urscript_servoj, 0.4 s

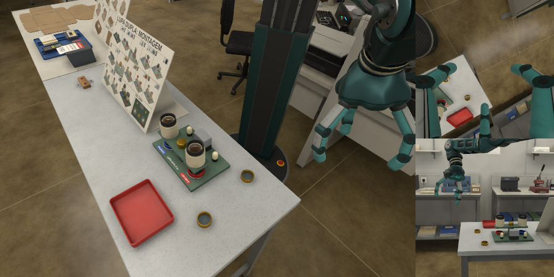R joints -28 74 14 16 -113 15, 575 316 281, 16 21 -97, 96 21 20, 112, tips 0 -67 153, 55 32 153, -55 32 153. Torso joints 827. Base. Camera 944 221 588, -60 -33 -73, -50 87 1
servoj([-0.4932, 1.2901, 0.2471, 0.2792, -1.9751, 0.2534])
rq_move(61)
set_thumb([0.000, -0.067, 0.153])
set_index([0.055, 0.032, 0.153])
set_middle([-0.055, 0.032, 0.153])
set_torso([0.827])
set_base([0.000, 0.000, 0.0000])

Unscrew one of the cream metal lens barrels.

servoj([-0.3794, 1.2439, 0.3515, 0.1162, -1.8493, -0.2738])
rq_move(112)
set_thumb([0.000, -0.055, 0.153])
set_index([0.040, 0.023, 0.153])
set_middle([-0.040, 0.023, 0.153])
set_torso([0.830])
